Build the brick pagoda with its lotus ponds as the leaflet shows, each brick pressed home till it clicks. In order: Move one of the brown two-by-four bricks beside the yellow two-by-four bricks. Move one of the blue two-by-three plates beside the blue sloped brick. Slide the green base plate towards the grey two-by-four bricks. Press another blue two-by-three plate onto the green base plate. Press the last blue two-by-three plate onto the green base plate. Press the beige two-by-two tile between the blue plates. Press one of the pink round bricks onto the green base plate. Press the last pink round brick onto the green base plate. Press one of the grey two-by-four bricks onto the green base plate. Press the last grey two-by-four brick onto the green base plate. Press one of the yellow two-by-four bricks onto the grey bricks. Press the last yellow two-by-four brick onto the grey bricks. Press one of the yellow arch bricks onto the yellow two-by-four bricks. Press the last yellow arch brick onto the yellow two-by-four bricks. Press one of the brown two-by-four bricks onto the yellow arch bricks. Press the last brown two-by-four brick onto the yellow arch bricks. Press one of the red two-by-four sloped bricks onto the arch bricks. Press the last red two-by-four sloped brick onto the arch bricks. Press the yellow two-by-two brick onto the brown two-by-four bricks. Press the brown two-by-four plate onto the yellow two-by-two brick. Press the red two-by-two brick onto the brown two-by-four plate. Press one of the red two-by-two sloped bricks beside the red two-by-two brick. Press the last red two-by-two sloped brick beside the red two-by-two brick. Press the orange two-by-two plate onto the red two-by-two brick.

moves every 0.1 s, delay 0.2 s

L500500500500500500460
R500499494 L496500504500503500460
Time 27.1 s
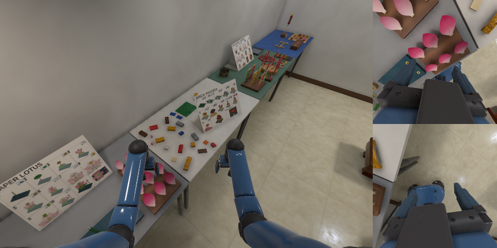C547 R557709358500600500600500500094e556648278 L452699350500600500600500500094e449651271

R500497485 L490500511500507500460
R500494469 L480501522500513500500
R500491451500501500500 L469501533501520500460
R500489439 L464501537501523500460
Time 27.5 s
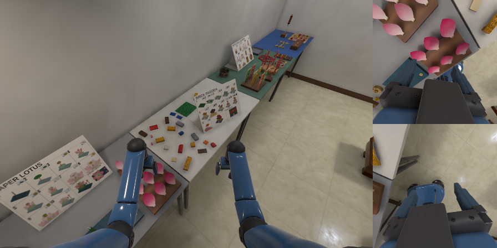C547 R557708353500600500600500500094e556650275 L449699353500600499600500492083e448651273

R500488434 L467501534500522500467
R500488433 L475501526500517500500
R501488433499501500500 L484500517501511500500
R501488433 L492499508501506501500
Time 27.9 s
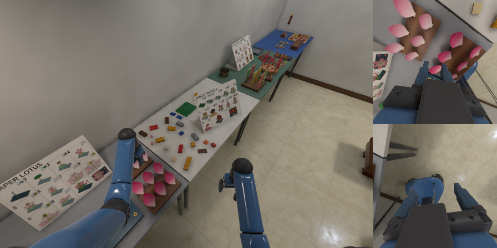C547 R557703327500600501600500499094e556655251 L435700368501600499592499460028e444644288

R501488433499501500500 L498499503
R501489439
R500491449500501500500
R500493462
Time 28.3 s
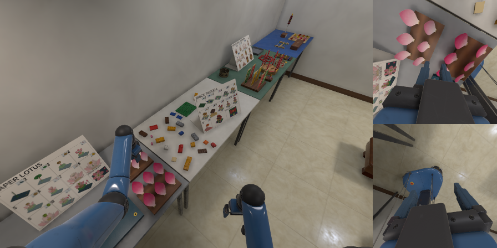C547 R557697298500600500600500497094e555652222 L431700372500600500588500453028e441641293

R500496476
R500498488
R500499496
L500500500
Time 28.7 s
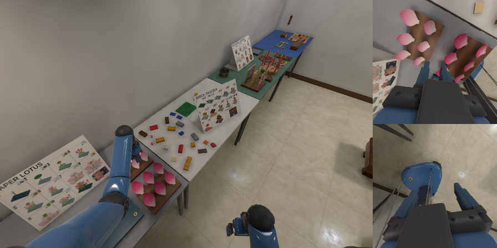C547 R557695283500600501600500497094e554645204 L432700372500600500588500453028e442641293

hold
hold
B501498501
B503495503
B506489506
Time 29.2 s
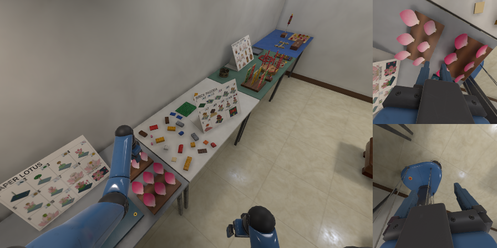C547 R557695283500600500600500497094e554645203 L431700372500600500588500453028e442641292

B510483510
B513477513
B516473516
B519468518
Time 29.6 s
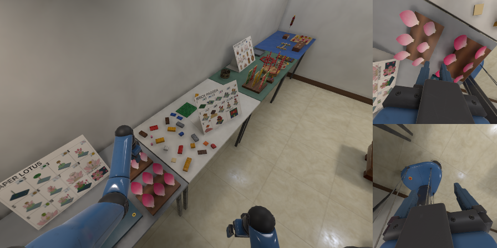C547 R558694283500600500600500497094e555645204 L432700372500600500588500453028e443641293

B522463521
B524459524
B526456526
B528453528
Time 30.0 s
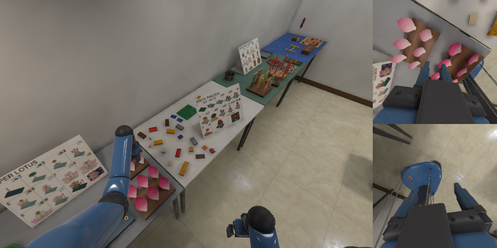C547 R557694283500600500600500497094e554645203 L432700372500600500588500453028e442641293

B531449530
B533446532
B534444533
B535442534
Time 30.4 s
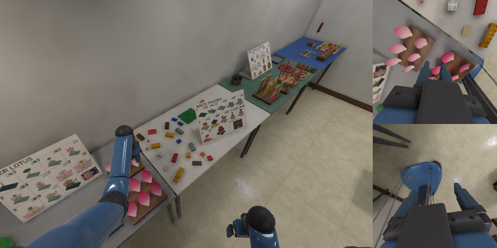C547 R557694283500600500600500497094e554645204 L432700372500600500588500453028e442641293

B536441535
B537439536
B537439536
B537439536
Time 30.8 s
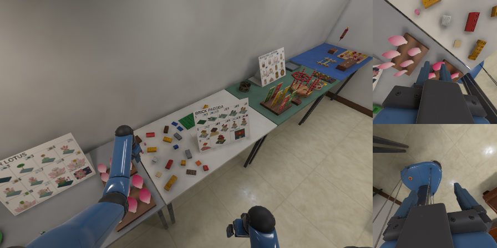C547 R557695283500600500600500497094e554645203 L431700372500600500588500453028e442641293

B537440535
B536441535
B535443534
B534444533
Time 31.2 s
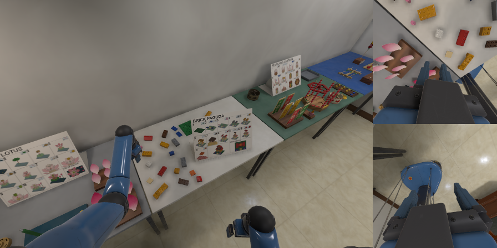C547 R557695283500600500600500497094e553645203 L431700372500600500588500453028e441641293

B532447531
B530449530
B528452528
B526456526
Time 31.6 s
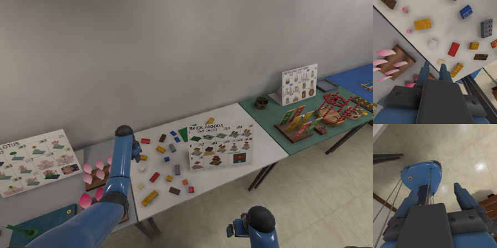C547 R557695283500600500600500497094e553645203 L431700372500600500588500453028e441641292

B524460524
B522464521
B519469518
B515474516
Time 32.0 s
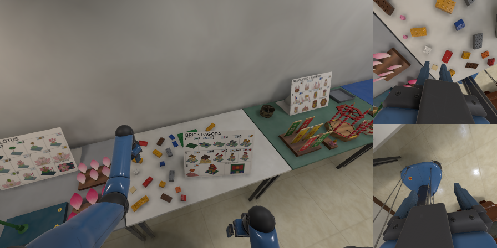C547 R557695283500600500600500497094e553645203 L431700372500600500588500453028e441641292

B512479513
B509484509
B506489506
B503494503
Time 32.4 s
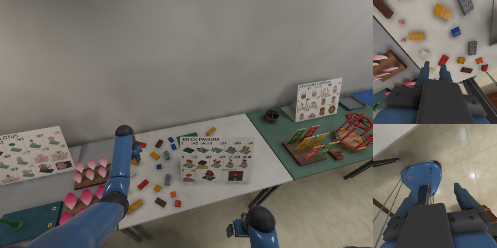C547 R557695282500600500600500497094e553645202 L431700372500600500588500453028e441641292

B502498501
B505498500
B511496501
B517493502
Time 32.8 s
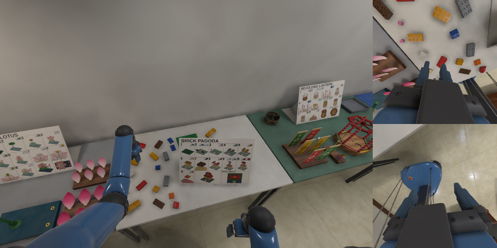C547 R557695283500600500600500497094e553645203 L431700372500600500588500453028e441641292

B522491502
B526489502
B530488502
B533487502
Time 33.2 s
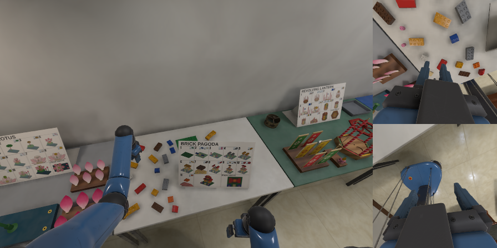C547 R557694283500600501600500497094e554645204 L432700372500600501588500453028e442642293

B535486503
B536485503
B537485503
B538485503
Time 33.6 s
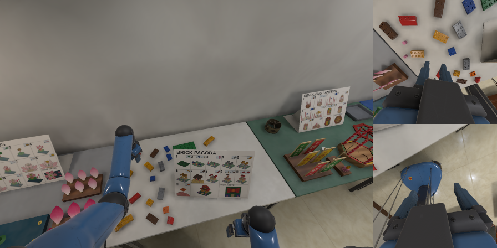C547 R557695283500600500600500497094e554645203 L431700372500600500588500453028e442641293

B537485503
B536485503
B534486503
B530488502
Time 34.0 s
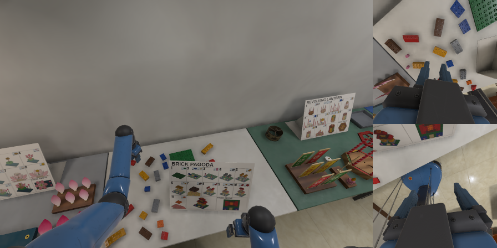C547 R557695283500600500600500497094e554645203 L431700372500600500588500453028e441641292

B526490502
B522491502
B518493502
B513495501
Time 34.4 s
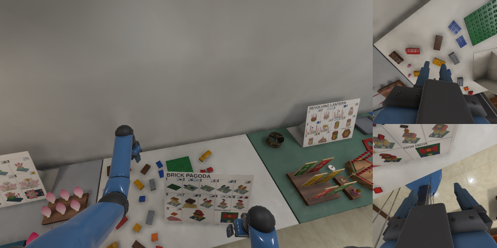C547 R557695282500600500600500497094e553645202 L431700371500600500588500453028e441641292

B508497500
hold
hold
hold
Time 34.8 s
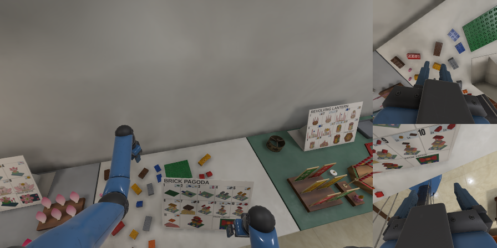C547 R557695282500600500600500497094e554645202 L431700371500600500588500453028e441641292

hold
hold
hold
R500501501 L500501501
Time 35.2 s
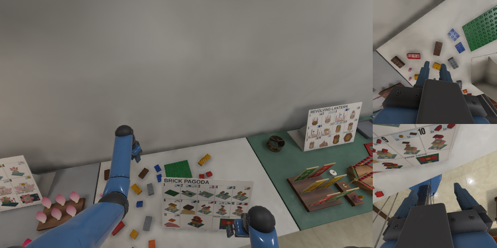C547 R557695283500600500600500497094e554645204 L431700372500600500588500453028e442641293

R500505500e500505500 L500505500e500505500
R500511499e500512500 L500511499e500512500
R500517499e500518500 L500517499e500518500
R500523500e500520500 L500522500e500520500
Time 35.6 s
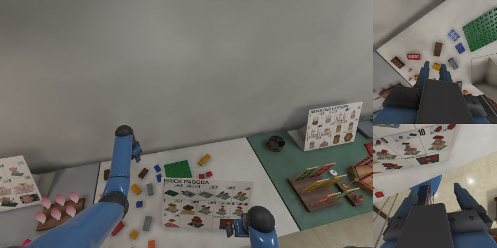C547 R557695283500600500600500497094e554645203 L431701372500600500588500453028e441641292

R500525500e500520500 L500525500e500520500
R500521500e500520500 L500522501e500520500
R500520500e500520500 L500521500e500520500
R500520500e500520500 L500520500e500520500
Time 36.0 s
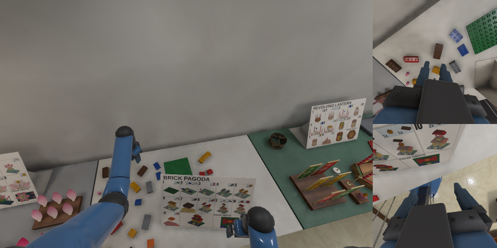C547 R557696283500600500600500497094e554645203 L431702372500600500588500453028e442641292

R500519500e500520500 L500519499e500520500
R500519500e500520500 L500519500e500520500
R500519500e500520500 L500519500e500520500
R500519500e500520500 L500519500e500520500
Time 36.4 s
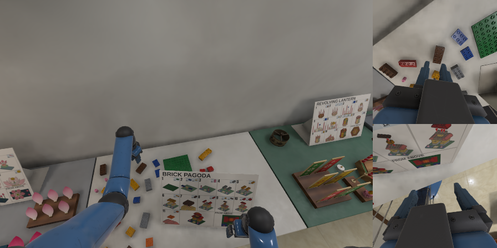C547 R557696283500600500600500497094e554645203 L431702372500600500588500453028e442641292

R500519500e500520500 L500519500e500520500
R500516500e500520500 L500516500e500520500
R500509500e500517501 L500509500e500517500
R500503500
